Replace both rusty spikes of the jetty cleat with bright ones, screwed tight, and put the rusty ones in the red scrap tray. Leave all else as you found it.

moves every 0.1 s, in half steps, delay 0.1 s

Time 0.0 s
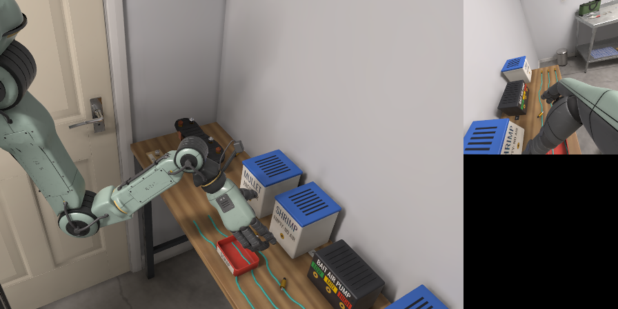C538 R539694435559568542530530410115t519487648i527625649m505626650r484626645e423700432

hold
B501500504
B504500515
B509500529
R501500506 B512500541
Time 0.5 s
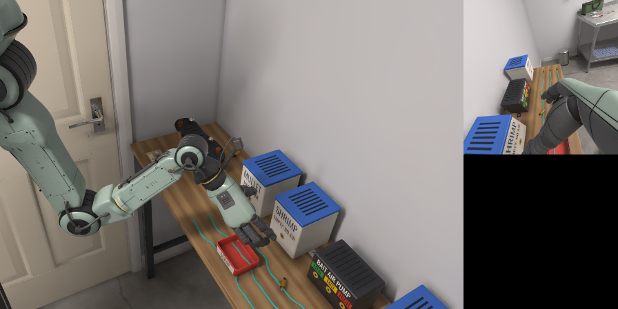C538 R539694440558568544533530411115t519487648i527625649m505626650r484626645e424700434

R503502507 B514501549
B516501554
B516501553
B514501548
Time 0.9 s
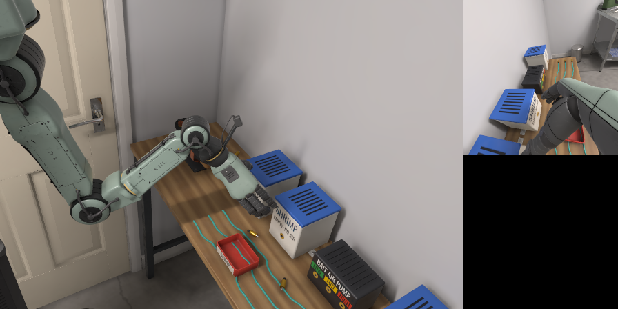C538 R539694469551568553546530417115t519487648i527625649m505626650r484626645e426700444

B512501540
B509500529
B505500516
R499498494
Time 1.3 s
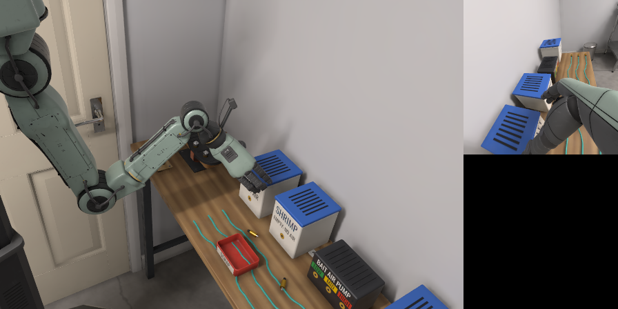C538 R536694489545568558555530422115t519487648i527625649m505626650r484626645e426700453

R499498494
hold
hold
hold
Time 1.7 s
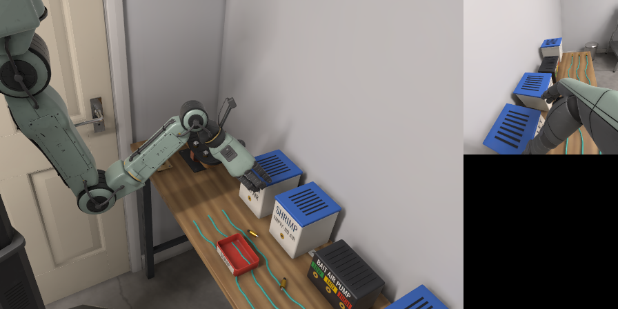C538 R536694489544568558555530422115t519487648i527625649m505626650r484626645e426700453

hold
Rr500498500
Ri502500500m501500500r500477500
Ri503500500m502500500r501439484
